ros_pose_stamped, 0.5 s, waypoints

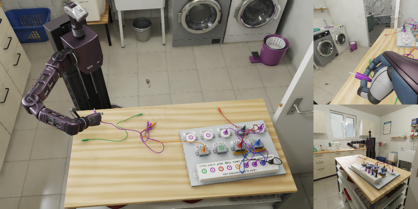R 415 -204 170, -62 42 -67, 55 83 0, 2, tips 15 28 90, 16 47 91, 6 38 52, -9 36 47, -18 35 42. Base. Camera 1328 -555 1427, -46 40 -79, 68 73 -3
pose: {position: {x: 0.4149, y: -0.2042, z: 0.1704}, orientation: {x: -0.264, y: -0.874, z: -0.120, w: 0.391}}
gripper: {position: 0.0019}
thumb: {thumb_x: 0.0148, thumb_y: 0.0280, thumb_z: 0.0901}
index: {index_x: 0.0159, index_y: 0.0470, index_z: 0.0914}
middle: {middle_x: 0.0057, middle_y: 0.0379, middle_z: 0.0523}
ring: {ring_x: -0.0088, ring_y: 0.0358, ring_z: 0.0467}
little: {little_x: -0.0183, little_y: 0.0347, little_z: 0.0425}
base: {forward: 0.0000, left: 0.0000, turn_left: 0.000}

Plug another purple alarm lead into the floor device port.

pose: {position: {x: 0.4166, y: -0.2000, z: 0.1706}, orientation: {x: -0.265, y: -0.874, z: -0.117, w: 0.391}}
gripper: {position: 0.0000}
thumb: {thumb_x: 0.0170, thumb_y: 0.0360, thumb_z: 0.0869}
index: {index_x: 0.0170, index_y: 0.0398, index_z: 0.0874}
middle: {middle_x: 0.0057, middle_y: 0.0380, middle_z: 0.0522}
ring: {ring_x: -0.0085, ring_y: 0.0357, ring_z: 0.0468}
little: {little_x: -0.0178, little_y: 0.0340, little_z: 0.0432}
base: {forward: -0.0172, left: -0.0217, turn_left: 0.000}
